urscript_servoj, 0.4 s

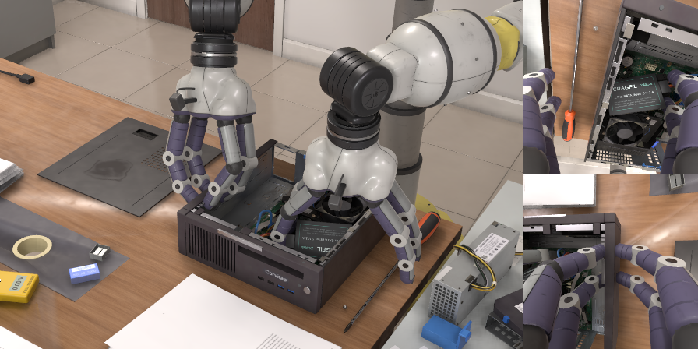R joints 79 -13 -61 28 56 -73 123, 998 122 81, 30 22 -93, 11 -98 -19, 10, tips 29 -18 233, 29 18 233, -29 21 233, -29 -7 233. L joints 80 21 -73 41 -104 95 -53, 936 381 48, -8 -1 -100, 31 -95 -2, 202, tips 30 116 234, 29 -115 234, -29 -116 235, -29 116 235. Torso joints 590. Camera 1924 924 930, -67 -50 -55, -61 79 2
servoj([1.3718, -0.2264, -1.0560, 0.4964, 0.9774, -1.2720, 2.1434]) # right
rq_move(242) # right
set_thumb([0.029, -0.018, 0.233]) # right
set_index([0.029, 0.018, 0.233]) # right
set_middle([-0.029, 0.021, 0.233]) # right
set_ring([-0.029, -0.007, 0.233]) # right
servoj([1.3967, 0.3594, -1.2796, 0.7153, -1.8184, 1.6635, -0.9293]) # left
rq_move(0) # left
set_thumb([0.030, 0.116, 0.234]) # left
set_index([0.029, -0.115, 0.234]) # left
set_middle([-0.029, -0.116, 0.235]) # left
set_ring([-0.029, 0.116, 0.235]) # left
set_torso([0.590])

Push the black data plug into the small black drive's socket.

servoj([1.3635, -0.2101, -1.0496, 0.5264, 0.9808, -1.2690, 2.1565]) # right
rq_move(255) # right
set_thumb([0.029, 0.017, 0.214]) # right
set_index([0.030, -0.020, 0.214]) # right
set_middle([-0.028, -0.015, 0.216]) # right
set_ring([-0.028, 0.017, 0.222]) # right
servoj([1.3953, 0.3660, -1.2833, 0.7313, -1.8225, 1.6662, -0.9199]) # left
set_thumb([0.029, 0.113, 0.235]) # left
set_index([0.029, -0.115, 0.235]) # left
